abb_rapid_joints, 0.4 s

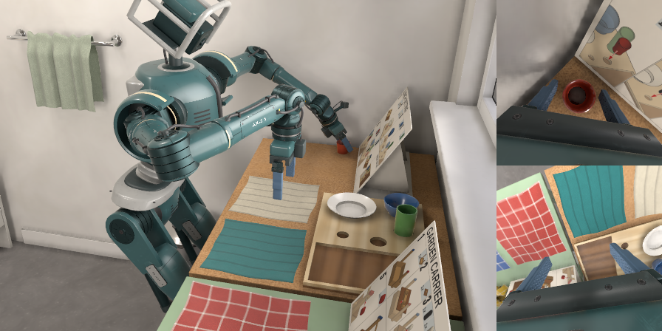R joints 108 54 -91 113 106 -98 60, 404 -219 1027, 0 0 -100, 0 100 0, 110. L joints 75 86 -102 94 -127 42 65, 448 581 794, 46 31 -83, 56 -83 0, 78. Torso joints 348. Base. Camera 657 -1284 1616, -28 85 -45, 95 31 0
T_ROB_R: MoveAbsJ [108.3,53.5,-90.8,112.8,105.5,-98.5,60.3], vmax, fine, tool0;
T_ROB_R: g_MoveTo 110.0;
T_ROB_L: MoveAbsJ [74.6,86.1,-102.4,93.8,-127.4,41.6,64.7], vmax, fine, tool0;
T_ROB_L: g_MoveTo 77.8;
Set_torso [347.9];
Set_base [0.0,0.0,0.0];

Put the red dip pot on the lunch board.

T_ROB_L: MoveAbsJ [74.5,86.1,-102.4,93.8,-127.4,41.6,64.6], vmax, fine, tool0;
T_ROB_L: g_MoveTo 26.4;
Set_base [-0.1,-0.1,0.0];
